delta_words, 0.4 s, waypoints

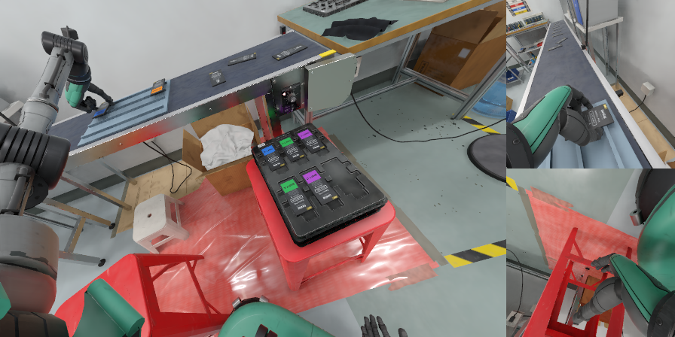R 194 651 -67, 4 -10 99, -11 99 10, 96, tips 15 -12 123, 21 106 124, 4 106 125, -13 107 122, -28 104 102. L -611 210 546, -13 91 39, 96 2 27, 26, tips 16 -17 124, 16 -73 125, 6 -44 68, -10 -40 60, -21 -40 55. Base. Head 28 26. Camera 981, -19 78 60, 97 24 0

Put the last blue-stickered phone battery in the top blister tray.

R right 0t500500500i500500500r500500500 L left 1 up 8 near 3 tipaway 0 close 15t500481496i502515497m500500496r500499497l500499497 B500500500
